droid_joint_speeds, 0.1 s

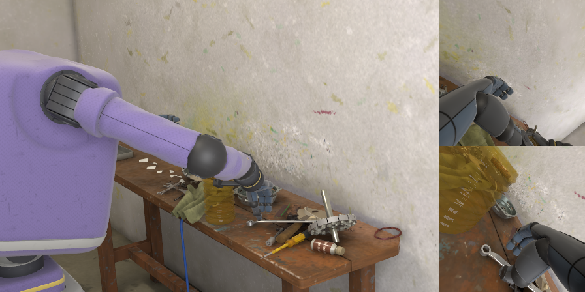R joints 71 49 -87 93 39 -32 32, 606 -229 665, 16 -3 -99, 83 54 11, 31, tips 16 17 105, 26 63 106, 7 63 106. L joints 12 22 -2 112 94 -41 25, 522 163 847, 7 -100 2, -100 -7 -2, 83, tips 17 11 104, 26 -92 107, 7 -92 107. Torso joints 204. Camera -434 -1761 1369, 50 83 -27, 85 -53 -6

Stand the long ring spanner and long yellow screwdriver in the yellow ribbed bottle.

[-0.12, -0.08, 0.01, -0.17, -0.10, 0.12, 0.01, 0.63, 0.000, 0.000, 0.000, 0.000, 0.000, 0.000, 0.000, 0.000, 0.000, 0.00, 0.00, 0.00, 0.00, 0.00, 0.00, 0.00, 0.00, 0.000, 0.000, 0.000, 0.000, 0.000, 0.000, 0.000, 0.000, 0.000, 0.000]
